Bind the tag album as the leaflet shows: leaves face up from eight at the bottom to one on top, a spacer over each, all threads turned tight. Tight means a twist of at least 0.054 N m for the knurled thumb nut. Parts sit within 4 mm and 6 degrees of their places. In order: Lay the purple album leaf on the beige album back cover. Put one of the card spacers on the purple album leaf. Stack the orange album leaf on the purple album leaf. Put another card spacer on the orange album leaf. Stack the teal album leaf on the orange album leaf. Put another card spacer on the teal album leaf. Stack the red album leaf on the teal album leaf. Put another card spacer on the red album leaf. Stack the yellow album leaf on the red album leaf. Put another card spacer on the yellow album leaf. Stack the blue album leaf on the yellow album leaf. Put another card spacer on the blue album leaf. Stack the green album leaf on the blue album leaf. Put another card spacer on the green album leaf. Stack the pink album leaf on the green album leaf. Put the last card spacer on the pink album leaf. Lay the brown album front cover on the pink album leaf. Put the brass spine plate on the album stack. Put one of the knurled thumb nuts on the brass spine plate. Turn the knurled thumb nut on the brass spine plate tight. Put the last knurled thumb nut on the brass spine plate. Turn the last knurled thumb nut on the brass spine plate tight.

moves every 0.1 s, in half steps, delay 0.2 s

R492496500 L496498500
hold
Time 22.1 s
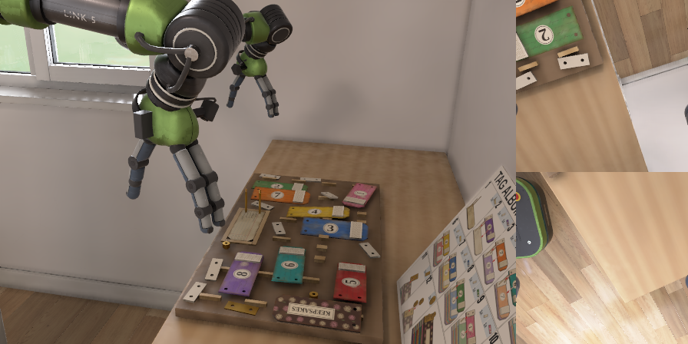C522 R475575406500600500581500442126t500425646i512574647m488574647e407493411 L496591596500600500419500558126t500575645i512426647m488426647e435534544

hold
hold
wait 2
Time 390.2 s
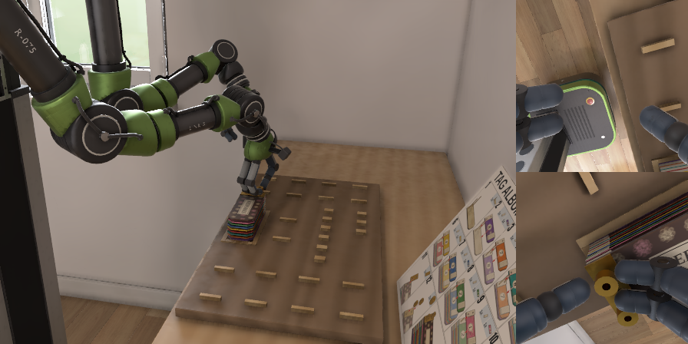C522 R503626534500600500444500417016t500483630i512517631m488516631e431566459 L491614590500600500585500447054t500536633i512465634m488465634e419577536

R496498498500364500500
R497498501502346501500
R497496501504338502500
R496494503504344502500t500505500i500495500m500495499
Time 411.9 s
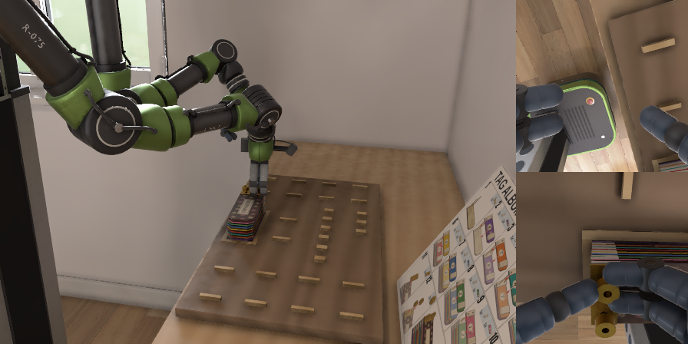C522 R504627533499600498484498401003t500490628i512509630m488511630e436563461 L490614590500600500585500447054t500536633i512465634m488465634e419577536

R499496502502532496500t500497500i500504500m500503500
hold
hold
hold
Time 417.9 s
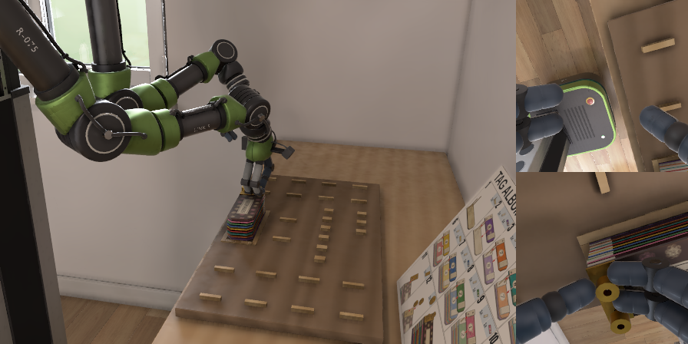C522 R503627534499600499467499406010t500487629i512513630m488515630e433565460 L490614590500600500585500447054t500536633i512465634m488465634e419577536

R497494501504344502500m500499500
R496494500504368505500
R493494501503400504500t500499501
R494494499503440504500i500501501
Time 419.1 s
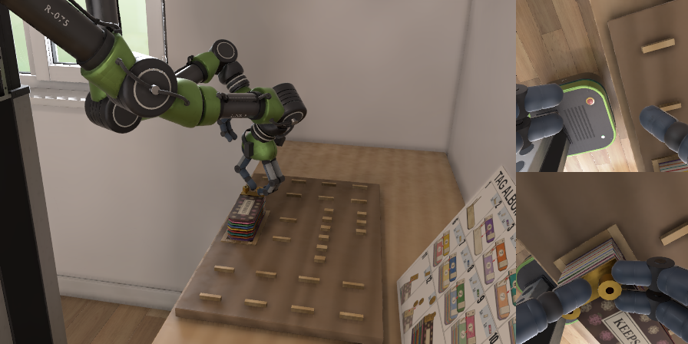C522 R503627534500600500579500439014t500484629i512515631m488515631e451549470 L491614590500600500585500447054t500536633i512465634m488465634e419577536

R497500496500530500500t500505500i500495500m500501499
R498500499500542500500t500502499i500498499m500497499
R498500499500548500500t500506495i500495496m500493497
R499500497500552500500t500510491i500492494m500489495
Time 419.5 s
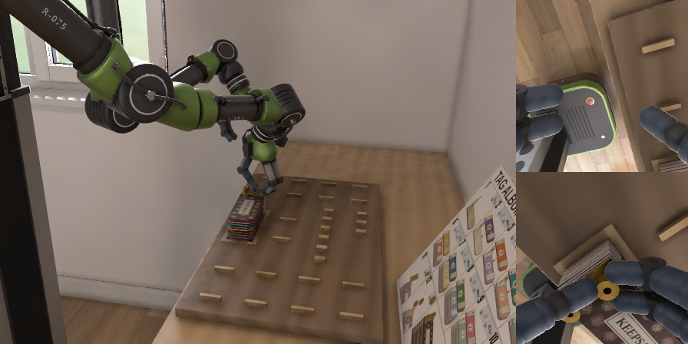C522 R503627534500600500572500431006t500489630i512511631m488514631e450551469 L491614590500600500585500447054t500536633i512465634m488465634e419577536

R498498499500554500500t500512491i500491494m500489495
R498498499500556500500t500508495i500494497m500493497
R498496499501556498500t500507496
R498496499501556498500
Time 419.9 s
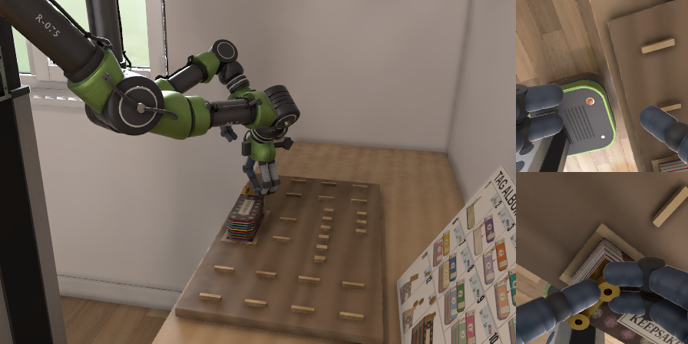C522 R503627534500600499551500414003t500490628i512510629m488511630e446555466 L491614590500600500585500447054t500536633i512465634m488465634e419577536

R498498499501556498500
R498498499501556498500
R498498499500556500500
R498498499501554498500t500509495i500493497
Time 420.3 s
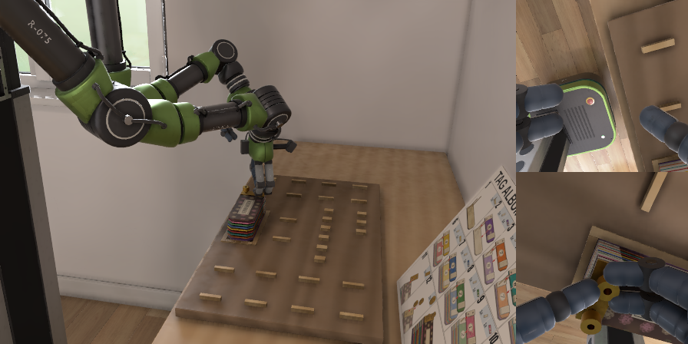C522 R503627534500600499523499403004t500490628i512510630m488511630e441560463 L490614590500600500585500447054t500536633i512465634m488465634e419577536

R498498499501552498500t500508495i500494497
R498498499501538498500t500509494i500493496m500492496
Rt500507496i500494497m500494497
Rt500508495i500493497m500493496
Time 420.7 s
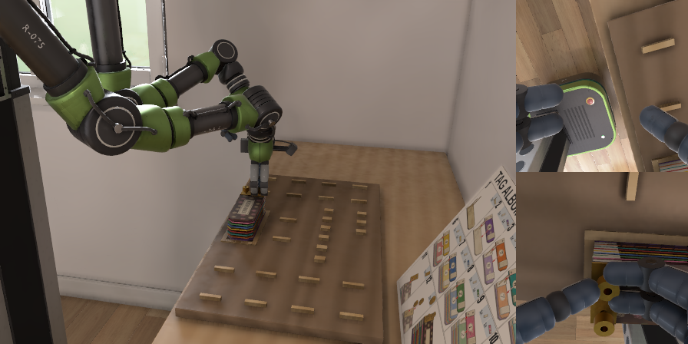C522 R504627534500600499494499400003t500490628i512510630m488511630e437563461 L491614590500600500585500447054t500536633i512465634m488465634e419577536

Rt500507496i500494497m500494497
hold
hold
R497498496500534500500i500495497
R497498496500564500500t500505497i500496498m500495498
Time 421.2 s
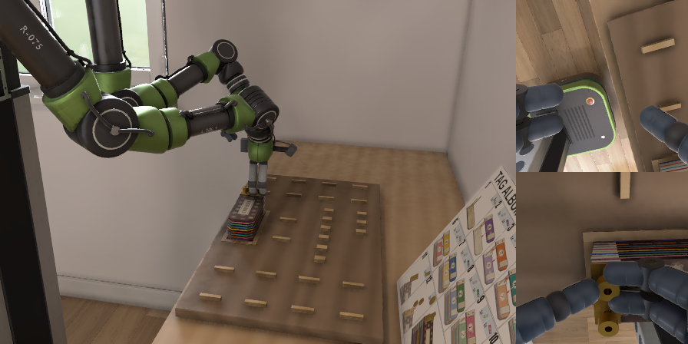C522 R504627534500600499487499401004t500490628i512510630m488511630e436564460 L491614590500600500585500447054t500536633i512465634m488465634e419577536

R499498497500580500500t500502499i500499499m500498499
R499496497503568499500t500499500i500501500m500501500
R496498498503510499500t500498500i500502500m500502500
R496498498501446498500t500497500i500503500m500503500
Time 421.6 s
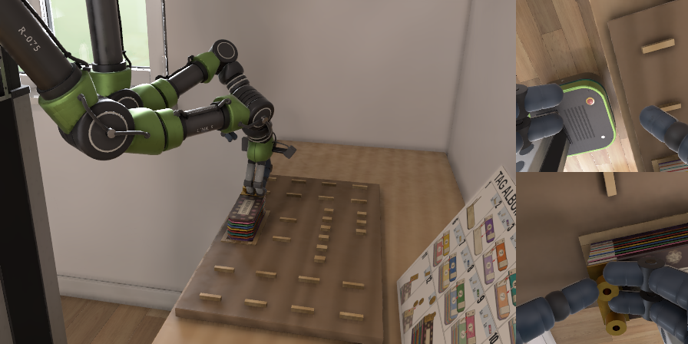C522 R504627533499600499464499407004t500489629i512510630m488511630e433565460 L491614590500600500585500447054t500536633i512465634m488465634e419577536

R495500497500390500500i500503500m500503500
R496498500500360500500t500498499i500503500m500502500
R497496501502344501500
R495496502504338502500t500499500i500499500m500499500
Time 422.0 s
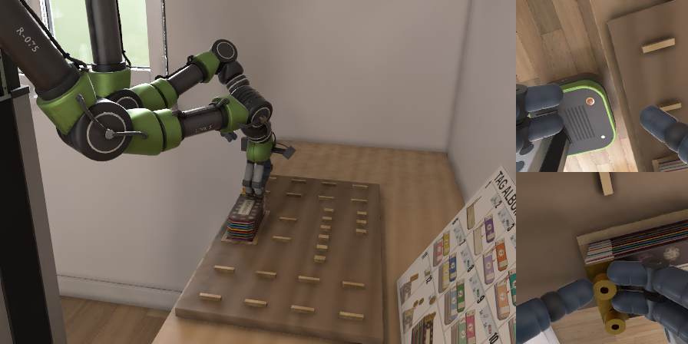C522 R503627533500600499475499403011t500486629i512513630m488514630e434564460 L490614590500600500585500447054t500536633i512465634m488465634e419577536

R496494500505354503500t500499501i500496500m500495500
R495494502505384503500
R496494500504456502500t500499501i500495500m500495500
R497496501502540501500i500501500m500495500
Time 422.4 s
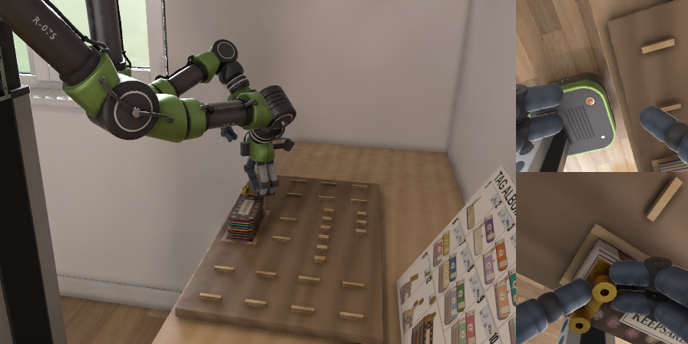C522 R503627533501600498554498416012t500484629i512513630m488514630e445556466 L491614590500600500585500447054t500536633i512465634m488465634e419577536

R498496499500608500500i500501500m500495500
R498496499500646500500m500494500
R498496499500658500500t500501500i500499500m500499499
R499496502503658499500t500504497i500496498m500497497
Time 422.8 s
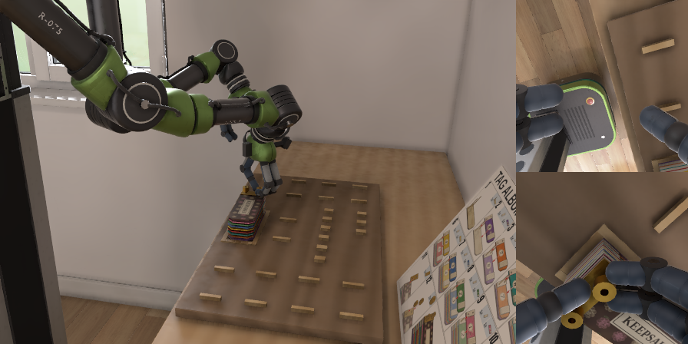C522 R503627533500600499555499417010t500484630i512512631m488510631e446555466 L491614590500600500585500447054t500536633i512465634m488465634e419577536

R500496504504642497500t500504498i500497499m500499498
R503496504505616496500t500502499i500500499m500503499
R501496503505558496500t500499501i500504501m500507501
R499496502504484497500t500498501i500505501m500508501
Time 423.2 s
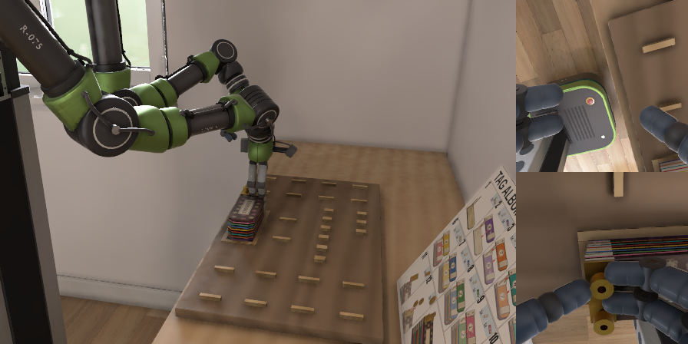C522 R503627533499600498476497403007t500485629i512510630m488507630e435564460 L490614590500600500585500447054t500536633i512465634m488465634e419577536

R496498500501418498500i500505501m500507501
R496498498500374500500i500503500m500503500
R497498501503350499500i500501500
R497496501504338502500
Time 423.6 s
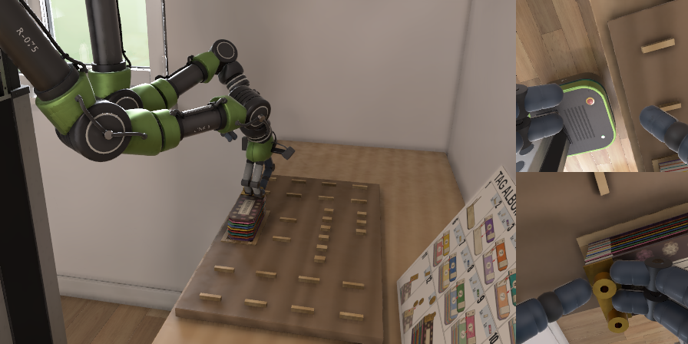C522 R503627533499600499467499406014t500484629i512515631m488515631e433565460 L490614590500600500585500447054t500536633i512465634m488465634e419577536

R495494502504342502500
R493492501505368503500
R493494501503402504500
R494494499503440504500
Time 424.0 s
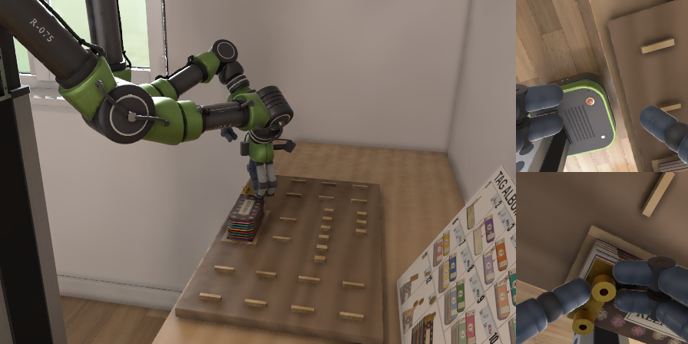C522 R504627533501600498545498411015t500484629i512516631m488516631e444557465 L491614590500600500585500447054t500536633i512465634m488465634e419577536

hold
hold
R497498496
hold
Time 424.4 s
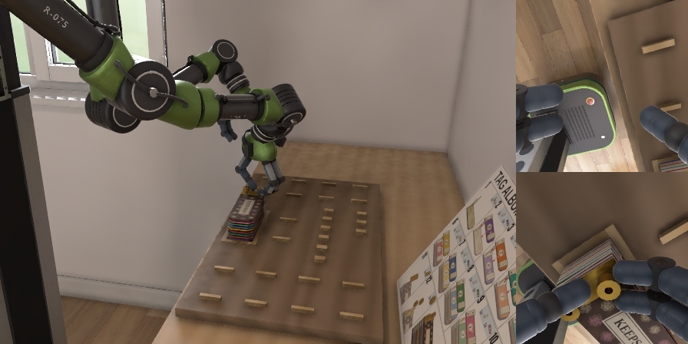C522 R503627534500600500578500438015t500484629i512516631m488516631e451550470 L491614590500600500585500447054t500536633i512465634m488465634e419577536

hold
R499500497500504500500t500505500i500495500m500495500
R499500497500508500500
R499498497500520500500t500505500i500494500m500495500
R499498497501530498500t500505500i500500499m500500499
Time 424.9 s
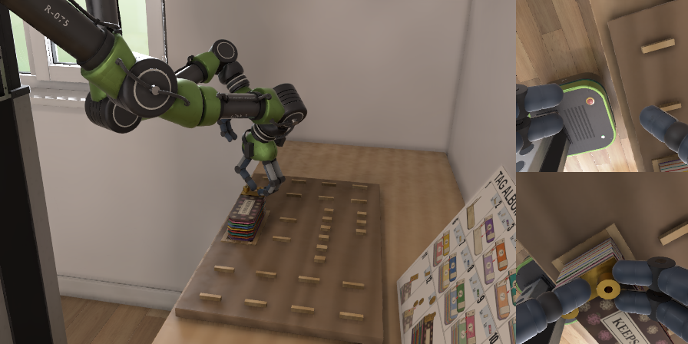C522 R503627533500600500579500439014t500484629i512515631m488515631e451549470 L491614590500600500585500447054t500536633i512465634m488465634e419577536

R498498499501542498500t500503498i500498498m500498498
R498498499501550498500t500507494i500494496m500494496
R498498499500554500500t500511491i500490494m500490495
R499498497500554500500t500511492i500490495
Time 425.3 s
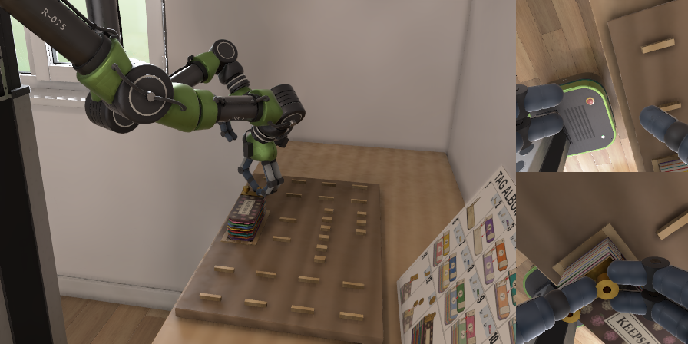C522 R503627533500600500570500429007t500489630i512513631m488512630e449552468 L491614590500600500585500447054t500536633i512465634m488465634e419577536

R498496499500554500500i500490495
R498498499500556500500t500510494
R498498499500556500500m500494498
R498498499501556498500i500490495
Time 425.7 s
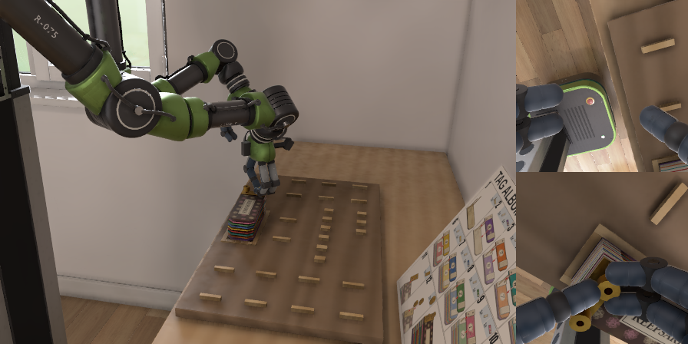C522 R503627533500600500547500412002t500491627i512511630m488508629e445557465 L491614590500600500585500447054t500536633i512465634m488465634e419577536

R498498499501556498500
R498498499501556498500
R499498497501554498500
R499498497501552498500t500511493m500494496
